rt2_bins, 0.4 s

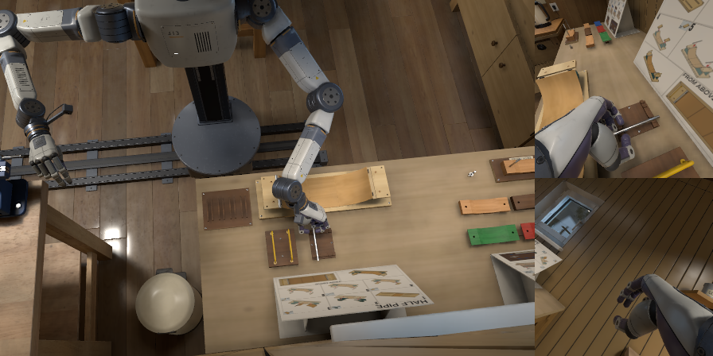R 538 -381 332, 73 29 -62, 57 22 79, 22, tips 15 28 124, 24 65 125, 6 65 125, -10 40 66, -22 39 59. L 705 326 49, 45 -13 -89, -1 -99 14, 9, tips 18 -30 107, 18 -64 108, 6 -43 74, -10 -41 66, -21 -39 60. Base. Camera 1039 123 1528, -35 5 -94, 11 99 1

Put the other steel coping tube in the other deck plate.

0 128 128 128 128 128 128 196 128 128 128 128 128 128 128 128 128 128 128 128 128 128 128 141 137 121 125 127 128 232 128 128 128 128 128 128 128 128 128 128 128 128 128 128 128 128 128 128
